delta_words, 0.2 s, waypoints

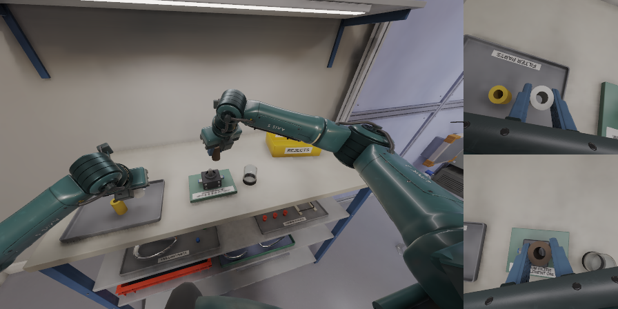R -57 297 445, -27 86 43, 84 0 53, 29. L -300 364 342, -22 79 57, 94 0 35, 29. Camera 452, 0 58 82, 100 0 0

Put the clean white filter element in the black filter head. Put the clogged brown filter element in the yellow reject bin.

R right 42 up 3 away 31 cw 3 close 6 L right 6 up 32 away 1 tipaway 0 close 7
